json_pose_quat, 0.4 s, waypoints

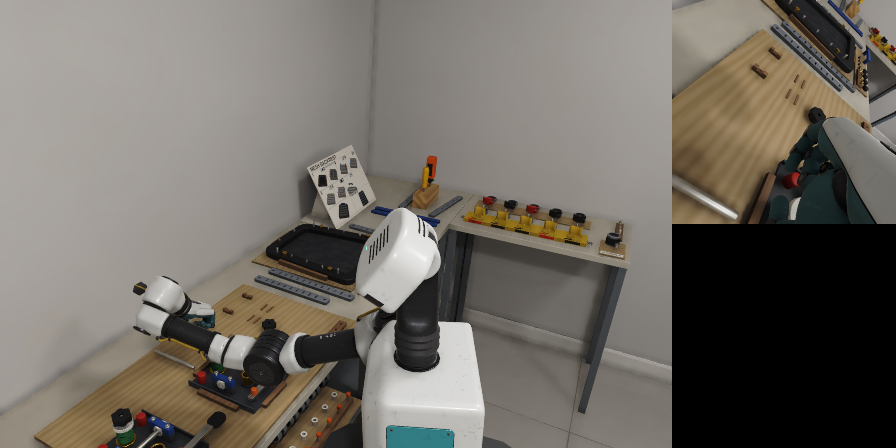R 577 -444 910, -1 0 -100, -34 -94 0, 14, tips 17 26 106, 17 66 107, 6 43 74, -10 40 65, -21 39 59. Base. Camera 59 633 1773, 12 -90 -42, -99 -14 2
{"arm": {"position": [0.577, -0.444, 0.910], "rotation": [0.002, -0.985, 0.171, 0.003], "gripper": 0.014, "thumb": [0.017, 0.026, 0.106], "index": [0.017, 0.066, 0.107], "middle": [0.006, 0.043, 0.074], "ring": [-0.010, 0.040, 0.065], "little": [-0.021, 0.039, 0.059]}, "base": [0.000, 0.000, 0.000]}

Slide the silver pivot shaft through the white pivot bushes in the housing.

{"arm": {"position": [0.578, -0.445, 0.910], "gripper": 0.015, "thumb": [0.017, 0.025, 0.107], "index": [0.017, 0.068, 0.108], "ring": [-0.010, 0.040, 0.066], "little": [-0.021, 0.039, 0.060]}, "base": [0.054, -0.002, 0.003]}
